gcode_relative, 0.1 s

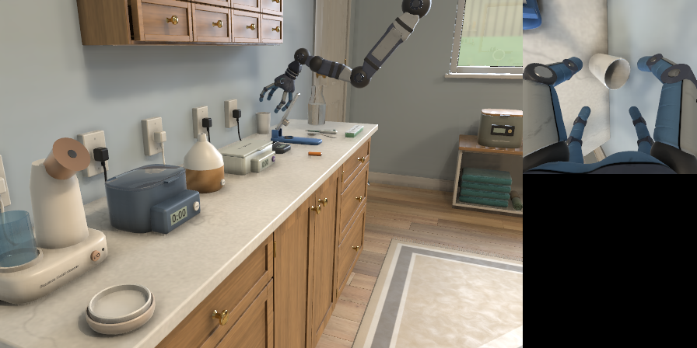R 586 50 141, 54 5 -84, 60 -72 35, 107, tips 0 -61 147, 62 0 146, 0 61 147, -61 0 147. Base. Camera -182 1819 389, 41 -87 -29, -91 -42 -1

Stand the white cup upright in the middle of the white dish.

G91 G1 X9.7 Y0.9 Z-11.1 A0.0 B0.0 C0.0 S106.8
